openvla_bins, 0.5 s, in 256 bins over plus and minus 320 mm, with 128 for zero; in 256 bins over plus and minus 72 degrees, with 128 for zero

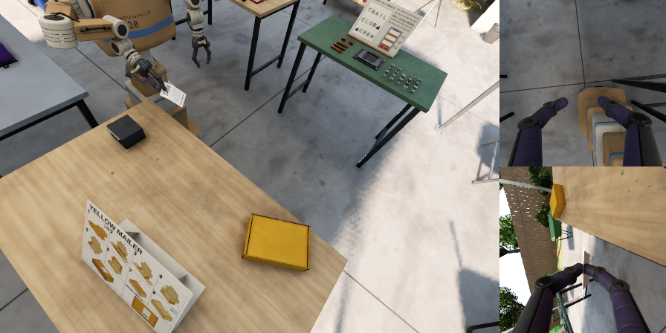R -396 -356 1035, 66 70 28, -53 17 83, 0, tips 0 -5 146, 0 6 146. L -267 -592 1294, 1 64 76, -69 56 -46, 45, tips 0 31 146, 0 -31 147. Base. Camera 952, 15 -52 -84

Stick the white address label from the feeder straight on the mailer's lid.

144 117 133 124 136 141 0 128 128 128 128 128 128 128 127 129 128 128 128 91 128 128 128 128 128 128 128 128 128
